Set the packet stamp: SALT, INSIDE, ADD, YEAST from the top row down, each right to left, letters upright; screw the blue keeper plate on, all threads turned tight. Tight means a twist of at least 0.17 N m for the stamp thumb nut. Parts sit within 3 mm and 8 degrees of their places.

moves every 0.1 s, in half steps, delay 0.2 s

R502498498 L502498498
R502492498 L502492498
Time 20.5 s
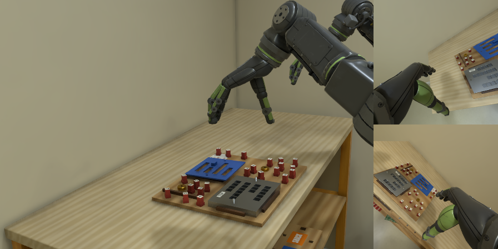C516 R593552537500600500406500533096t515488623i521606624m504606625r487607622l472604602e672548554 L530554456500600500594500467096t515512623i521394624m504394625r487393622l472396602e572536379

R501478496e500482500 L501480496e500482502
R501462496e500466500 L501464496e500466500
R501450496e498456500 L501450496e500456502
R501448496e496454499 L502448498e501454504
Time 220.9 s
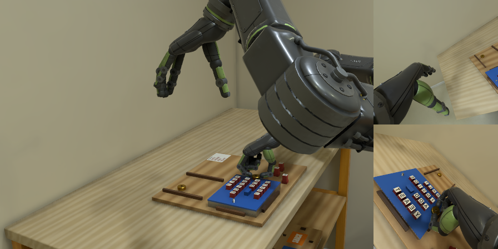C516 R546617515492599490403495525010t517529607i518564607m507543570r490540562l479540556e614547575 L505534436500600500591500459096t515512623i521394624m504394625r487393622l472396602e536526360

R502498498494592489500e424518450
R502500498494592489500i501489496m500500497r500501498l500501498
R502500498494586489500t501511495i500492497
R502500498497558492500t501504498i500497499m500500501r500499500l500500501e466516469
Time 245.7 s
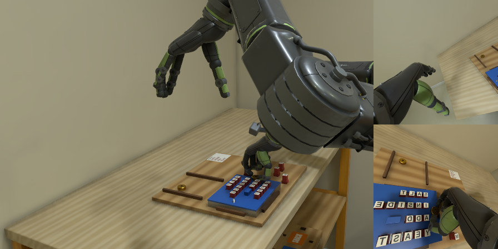C516 R546617516493599490442505581016t517525607i518568607m507544571r490541562l478540557e597550566 L505534435500600500591500459096t515512623i521394624m504394625r487393622l472396602e536525360

R502498500506410511500m499500502r500499501
R502498502506410511500t501505500i500496501r500499502l501499502e572476530
R500498502506408511500
R500496500504414511500i500496501m500500501
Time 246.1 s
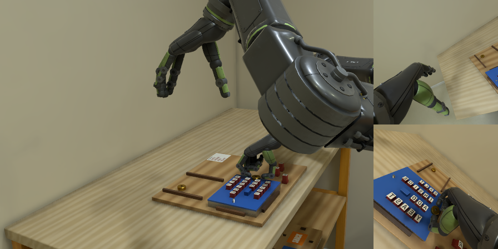C516 R546617515493599490404496527016t517525607i518568607m507543573r490541564l478540558e613548575 L505534435500600500591500459096t515512623i521394624m504394625r487393622l472396602e536525360

R502496500501442508500t500503500i500501500
Ri500501499
R503500495497526496500
R502500498495568493500t500499499i501496499
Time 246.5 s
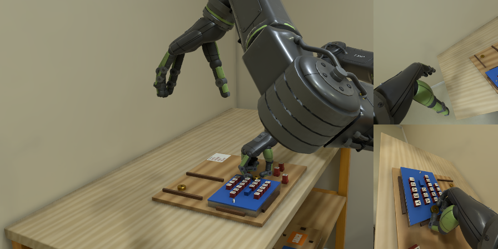C516 R546617516492599489406489469010t518530607i517566609m506543574r491540566l479539560e621540578 L505534436500600500591500459096t515512623i521394624m504394625r487393622l472396602e536525360

R500498502494588491500t500501498i501495499m500500498r499500498l500500498
R500498502494592491500m500500497
R502500502494592489500t500503499i500496499r500500497l500500498e428524470
R502500500494590489500m500500497r500501498l500501498
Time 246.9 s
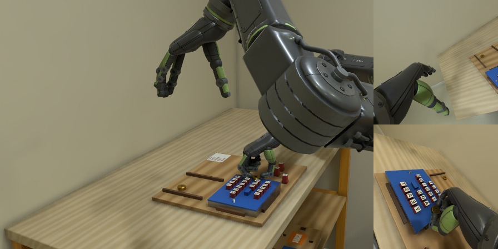C516 R546617515492599489401493508010t517530606i518566607m506543574r490540566l479539560e618548577 L505534436500600500591500459096t515512623i521394624m504394625r487393622l472396602e536525360

R502500500494590489500r500501498e419518453
R502500502494590489500e422508449
R502500502494590489500t501504498
R502500502494584489500e445516453
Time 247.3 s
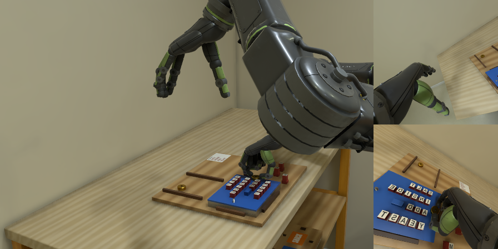C516 R546617515492599489428502570010t517529607i518564607m506543570r490541563l479540557e603553569 L505534435500600500591500459096t515512623i521394624m504394625r487393622l472396602e536526360

R502500502497558492500t500501499i500499500
R500500502t500499500i500501500e481490483
R500500502502474502500t500496501i500504500e506464511
R500500502505430507500
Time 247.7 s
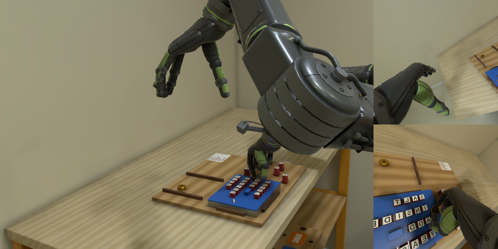C516 R546617515493599489479509597010t516529607i518564607m506543570r490541562l479540557e591556561 L504534435500600500591500459096t515512623i521394624m504394625r487393622l472396602e536525360

R502500502506412509500t500497500
R502498502506410511500m500500501r500500501
R502496502506410511500m500500502l500500501
R502498502506408511500m500500503r500500502
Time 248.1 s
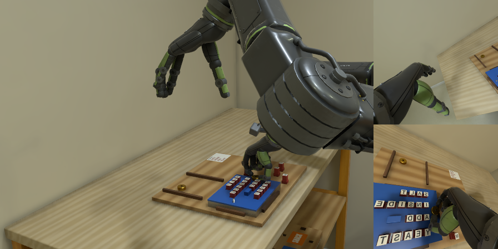C516 R546617515493599490442505581015t516525608i518567607m506543570r490541562l479540557e597550566 L505534435500600500591500459096t515512623i521394624m504394625r487393622l472396602e536526360

R502498500506408511500i499501501m500500503r500500502l500500502e582484541
R500498500506410511500t501505500i500496501m500500503r500499503l501499502
R500498500506410511500e554470519
R502498500504414510500i501495500r500500501
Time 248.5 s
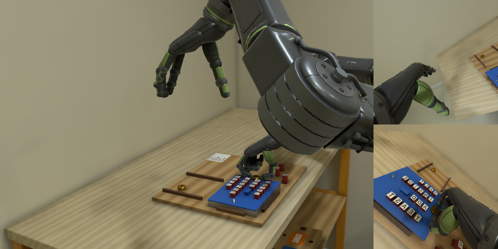C516 R546617515493599490402495518016t517525607i517568607m506543573r490541564l478540558e617546577 L505534436500600500591500459096t515512623i521394624m504394625r487393622l472396602e536525360

R502496502501448508500t500503500i500500499
R502496498499482504500
R502498498t500499499i500499499
Rt500501498i501494498m500500499r500500499
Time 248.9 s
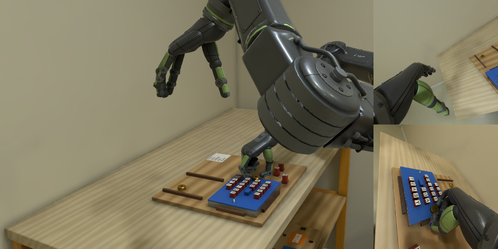C516 R546617516492599490405489471010t517530607i518566608m506543574r490540566l479539559e621541578 L505534436500600500591500459096t515512623i521394624m504394625r487393622l472396602e536526360

Rm500500497r500500497l500500498
R502498500500504500500i501495499
R504498497500512498500m500500497l500500498
R506500497497534494500r500501498
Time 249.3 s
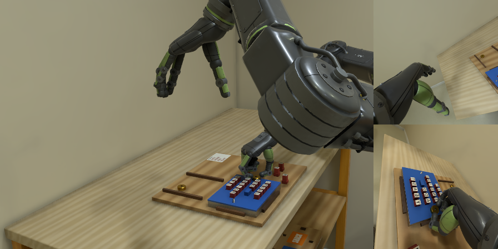C516 R546617515492599489405489470010t517529606i518565607m506543573r490540564l479539558e621541578 L505534436500600500591500459096t515512623i521394624m504394625r487393622l472396602e536526360

R504500499495556493500t501502499l500501499e486530498
R504500499495574493500t501503499i500495498m500500499
R504500499494586491500m500500498r500500499l500501499e439526478
R502500500494592489500t501504498i501494498r500500499l500500499
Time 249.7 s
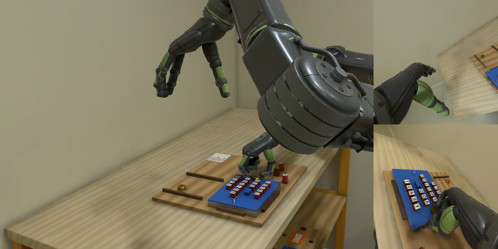C516 R546617515492599489401492493009t517530606i518565608m506543571r490541562l479539557e620545578 L505534436500600500591500459096t515512623i521394624m504394625r487393622l472396602e536525360

R502500500494592489500t501505498m500501498r500500498l500500498
R502500500494590489500t501506497i501493498e421520455
R502500500494590489500t501507497m500501498
R502500500494592489500e435522452
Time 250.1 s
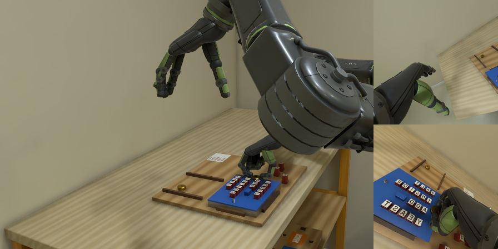C516 R546617515492599489417500557010t517529607i518564607m506544569r490541561l478540555e606550572 L505534435500600500591500459096t515512623i521394624m504394625r487393622l472396602e536526360

R502500500494586489500t501506497i501495498m500500499r500501499l500500499
R502500500497560492500t500502499i500498500m500500501r500500499l500500499
R502500500497524496500t500499499i500501500r500500501l500500501
R500500502500474502500t500497499i500504500r500499501l500500501e513484514
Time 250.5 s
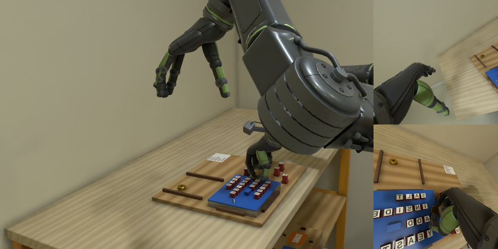C516 R547617515493599489470508595010t517529607i518563607m506544567r490541560l478540554e592555562 L505534435500600500591500459096t515512623i521394624m504394625r487393622l472396602e536526360

R500500502503432508500t500496500r500500501
R502500502506412511500
R502498502506408511500m500500501r500500501e565476548
R502498502506410511500i499501501m500499504r500500502l501499502
